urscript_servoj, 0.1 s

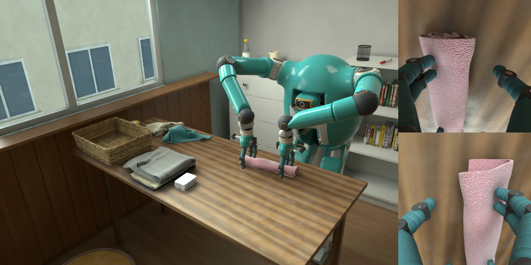R joints 120 47 -120 99 109 -53 -127, 466 -132 800, -9 -2 -100, -98 -17 9, 85, tips 0 -51 145, 12 50 146, -12 51 146. L joints 105 43 -96 100 -85 68 88, 430 49 799, -11 -2 -99, 98 18 -11, 84, tips 0 51 146, 12 -50 147, -12 -50 147. Torso joints 434. Base. Camera 1603 653 1557, -66 -64 -40, -67 74 -6
servoj([2.0861, 0.8259, -2.0867, 1.7223, 1.9036, -0.9285, -2.2190]) # right
rq_move(84) # right
set_thumb([0.000, -0.051, 0.145]) # right
set_index([0.012, 0.050, 0.146]) # right
set_middle([-0.012, 0.051, 0.146]) # right
servoj([1.8331, 0.7437, -1.6675, 1.7495, -1.4792, 1.1788, 1.5346]) # left
rq_move(85) # left
set_thumb([0.000, 0.051, 0.146]) # left
set_index([0.012, -0.050, 0.147]) # left
set_middle([-0.012, -0.050, 0.147]) # left
set_torso([0.434])
set_base([0.000, 0.000, 0.0000])

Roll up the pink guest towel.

servoj([2.1156, 0.8365, -2.1156, 1.7743, 1.8318, -0.8696, -2.1472]) # right
rq_move(85) # right
set_middle([-0.012, 0.050, 0.146]) # right
servoj([1.8565, 0.7502, -1.6856, 1.8019, -1.5527, 1.1643, 1.6103]) # left
set_thumb([0.000, 0.052, 0.146]) # left
set_index([0.012, -0.051, 0.147]) # left
